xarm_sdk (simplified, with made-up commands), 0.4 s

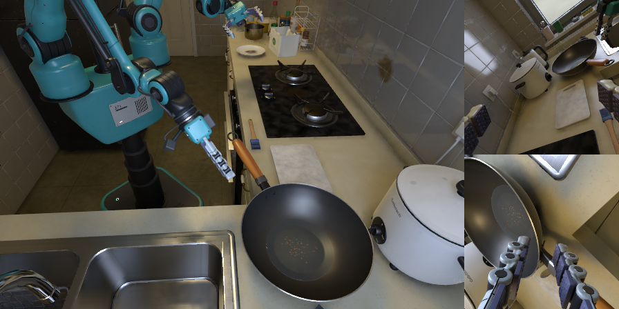R 681 -61 170, 62 13 -77, -75 40 -53, 30. L 350 427 367, 86 -50 -13, -51 -75 -43, 116. Camera 1004 -410 656, -49 56 -67, 75 66 1
right.set_servo_cartesian([680.7, -60.6, 169.8, -145.7, 20.4, -105.1])
right.set_gripper_position(218)
left.set_servo_cartesian([349.7, 426.6, 366.6, -107.3, -63.3, -104.8])
left.set_gripper_position(850)

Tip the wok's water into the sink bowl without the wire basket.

right.set_servo_cartesian([718.0, -49.6, 129.3, -137.0, 2.3, -85.9])
left.set_servo_cartesian([349.8, 426.5, 366.5, -107.2, -63.3, -105.0])
